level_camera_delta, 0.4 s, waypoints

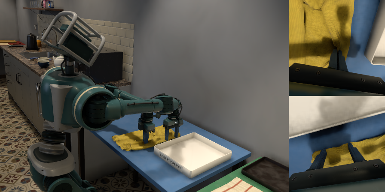R 196 691 1363, 0 100 1, -81 1 -59, 64. L 40 676 1272, 0 100 1, 46 1 -89, 3. Base. Camera 1507, 2 31 95, 100 -5 0

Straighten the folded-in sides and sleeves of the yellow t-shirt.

R500507499500500500501 L494490514499500500501 B500500500
